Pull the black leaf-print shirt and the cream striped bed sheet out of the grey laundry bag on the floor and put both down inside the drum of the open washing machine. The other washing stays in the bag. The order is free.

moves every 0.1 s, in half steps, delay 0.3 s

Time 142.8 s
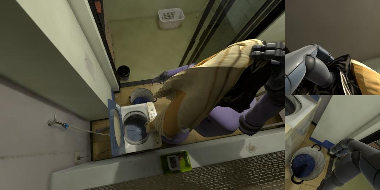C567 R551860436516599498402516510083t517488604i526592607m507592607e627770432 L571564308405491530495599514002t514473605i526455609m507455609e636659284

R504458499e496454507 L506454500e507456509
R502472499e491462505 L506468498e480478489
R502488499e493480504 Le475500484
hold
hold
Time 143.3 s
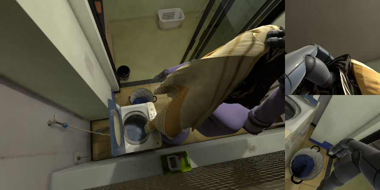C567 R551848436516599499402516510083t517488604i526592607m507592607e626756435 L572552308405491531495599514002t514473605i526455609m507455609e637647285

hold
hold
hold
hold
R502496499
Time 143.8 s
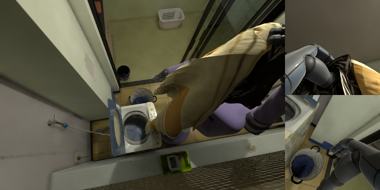C567 R550848436516599499402516510083t517488604i526592607m507592607e625755436 L571552308405491531495599514002t514473605i526455609m507455609e636647284

hold
hold
hold
hold
hold
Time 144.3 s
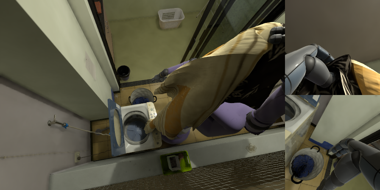C567 R550848436516599499402516510083t517488604i526592607m507592607e625755436 L571552308405491530495599514002t514473605i526455609m507455609e636647284

hold
hold
hold
hold
hold
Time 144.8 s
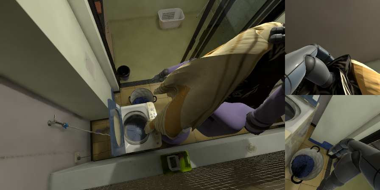C567 R550847436516599499402516510083t517488604i526592607m507592607e625755436 L571552308405491531495599514002t514473605i526455609m507455609e636647284

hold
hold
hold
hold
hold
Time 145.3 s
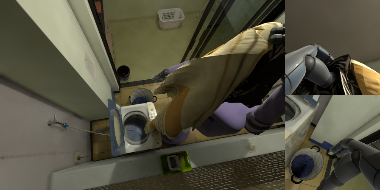C567 R550847436516599499402516510083t517488604i526592607m507592607e625755436 L571552308405491530495599514002t514473605i526455609m507455609e636647284

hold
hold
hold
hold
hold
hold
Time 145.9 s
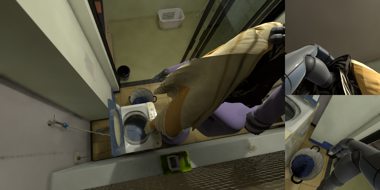C567 R550847436516599499402516510083t517488604i526592607m507592607e625755436 L571552308405491530495599514002t514473605i526455609m507455609e636647284

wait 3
R494504493498502499500 L506498498
R486510487497506497500 L502500499
R479514483495508495500 L496504499500500500500
R476514480494506493500 L491508498e493506491
R475510478492506492500 L489514499499500498500e492510486
R476508475489506491500 L485518498499500498500e491510484
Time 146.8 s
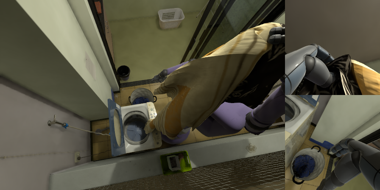C567 R548849434518598496402518513083t517488604i526592607m507592607e624757435 L571552308405491531495599514002t514473605i526455609m507455609e635648284

R478504475487506489500 L483520499501498496500e492512486
R480500474485504490500 L479522500501498496500e490512486
R480494472483504490500 L477526500499500496500e487512485
R482492472483502490500 L475528499498500494500e487514485
R483490469481502491500 L473530499500500494500e490512486
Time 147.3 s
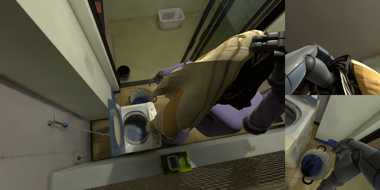C567 R541852427527595484406529515083t517488604i526592607m507592607e613762435 L564559308405496529500599513002t514473605i526455609m507455609e632651280

R484488471481502493500 L471532500500498494500e492512488
R486484471479500493500 L471532502498498494500e493512490
R487482468477498494500 L473530501498500494500e493508490
R487480468477498494500 L473528501498500494500e495508491
R489478470476498496500 L473530499500500494500e496506493
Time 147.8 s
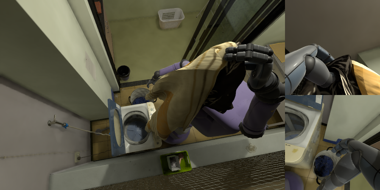C567 R536850419534588467409539511083t517488604i526592607m507592607e605762437 L555569308404503529506599512002t514473605i526455609m507455609e630654275

R491476469477498498500 L475528501500498494500e499506496
R491476469475498499500 L480524502499498496500e499504496
R492474471475498499500 L484520500499500496500e501500498
R494472473473496501500 L485518500499500496500e502498499
R496472472474496503500 L490514501e502498501
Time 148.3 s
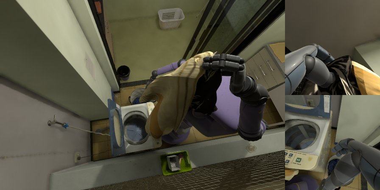C567 R532844410538578450410544500083t517488604i526592607m507592607e601763437 L546577309404509528512599511002t514473605i526455609m507455609e628656273

R498472471474496503500 L494508502499500498500
R499472473472494504500 L498504501
R499472475473494506500 L502502499
R499472475473496508500
R501472475473496508500
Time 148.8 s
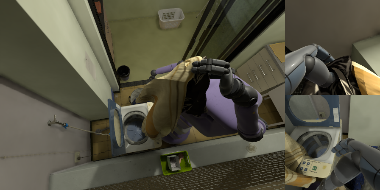C567 R530838402539565435410541487083t517488604i526592607m507592607e600765435 L542582309405512528516598510002t514473605i526455609m507455609e629655272

R502472479474496510500
R505472480474496510500
R505474480474496510500
R503476482474496511500
R504478484476496511500
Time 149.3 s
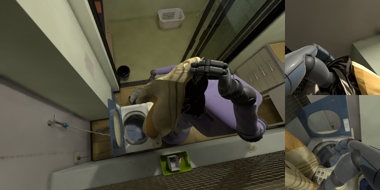C567 R529831396537550422408529474083t517488604i526592607m507592607e599769431 L541583309405512528516598510002t514473605i526455609m507455609e629656272

R504480486478496510500
R507482488478496510500
R507484490480498510500
R506486492484498509500
R505488495486498508500
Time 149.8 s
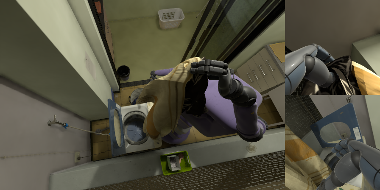C567 R530825391536535414407513466083t517488604i526592607m507592607e599773426 L541583309405512528516598510002t514473605i526455609m507455609e629656272

R503492497490498507500
R504496499493498504500
hold
R504498499498500501500
hold
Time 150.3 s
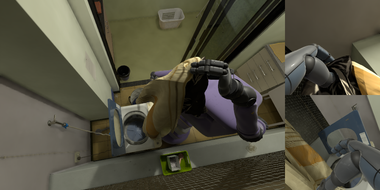C567 R530822389536526410407502464083t517488604i526592607m507592607e597776422 L541583309405512528516598510002t514473605i526455609m507455609e629656272

hold
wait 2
R504496501 L506494500
L504494501
hold
hold
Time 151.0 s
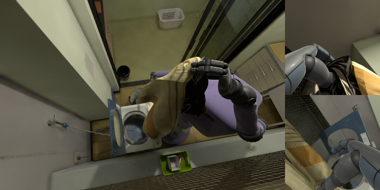C567 R530823389536524410407501463083t517488604i526592607m507592607e596776422 L541583309405512528516598510002t514473605i526455609m507455609e629656272

hold
hold
hold
hold
hold
hold
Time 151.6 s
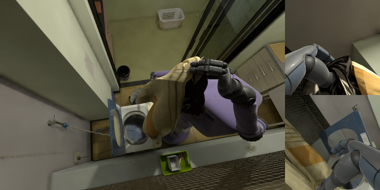C567 R530822389536525410407501463083t517488604i526592607m507592607e596776422 L541582309405512528516598510002t514473605i526455609m507455609e629656273

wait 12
R510502493
R518506482501502502500
R529516469
R538524456501504502500
R546530443500504500500
R550534436500506500500
R550534434
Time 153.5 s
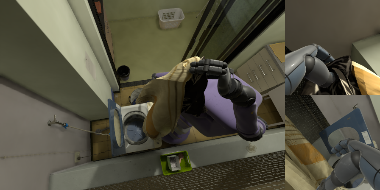C567 R534825385535525410407500464083t517488604i526592607m507592607e599777420 L541582309405512528516598510002t514473605i526455609m507455609e629656273

R546530433501504502500
R537526433
R530522431500502500500
R524516429
R520514430t500505501i500495500m500495500e510506470
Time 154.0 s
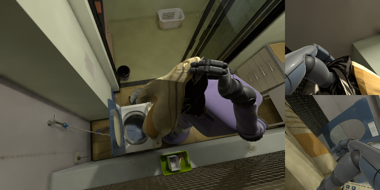C567 R546835367530525408405500469083t517488604i526592607m507592607e610781409 L541582309405512528516598510002t514473605i526455609m507455609e629656273

R516512433e501504483
R516512437t500505501i500495500m500495500e501504487
R515510442t500508501i500495500m500495500e499504488
R516510446i500495500m500495500e497504490
R514508454t500506500i500495500m500495500e493502496
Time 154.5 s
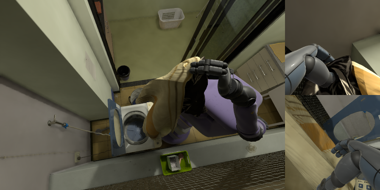C567 R551839349530525408405500469080t517493605i526588607m507588607e614783401 L541582309405512528516598510002t514473605i526455609m507455609e628656273

R511506464t500504500i500495500m500495500e491502498
R508502475t500504500i500495500m500495500e495502497
R506500484t500505500i500495500m500495500e498502494
Rt500505500i500495500m500495500e499502496
R505498496t500504500i500495500m500495500
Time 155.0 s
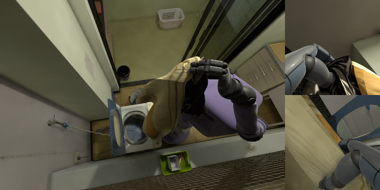C567 R553842336530525408405500469065t517501606i526581606m507581606e613784399 L541582309405512528516598510002t514473605i526455609m507455609e628656273

Rt500504500i500495500m500495500
Rt500504500i500495500m500495500
R502498501t500504500i500495500m500495500
Rt500504500i500495500m500495500
Rt500504500i500495500m500495500
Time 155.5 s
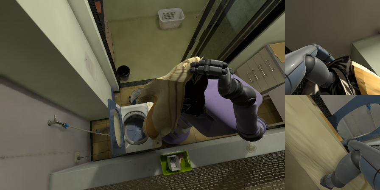C567 R554843334530525408405500469051t517507606i526574607m507574607e613784398 L541582309405512528516598510002t514473605i526455609m507455609e628656273

Rt500504500i500495500m500495500
Rt500504500i500495500m500495500
Rt500504500i500495500m500495500
Rt500504500i500495500m500495500
Rt500504500i500495500m500495500
